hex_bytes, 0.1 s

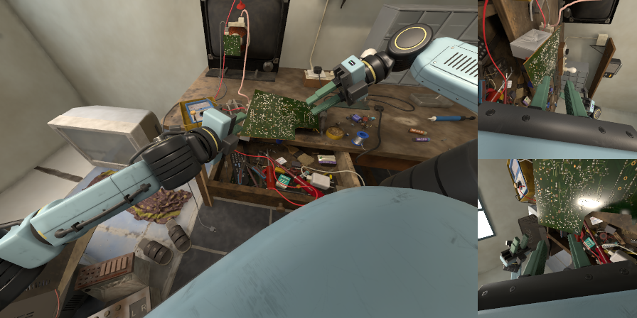R 213 240 412, -76 64 -4, 63 76 18, 37. L 2 245 339, 52 23 83, 26 -96 10, 26. Camera 381, 0 75 66, 100 0 0

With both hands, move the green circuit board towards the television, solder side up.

7F384D842800800800A927EE796818800800800C37
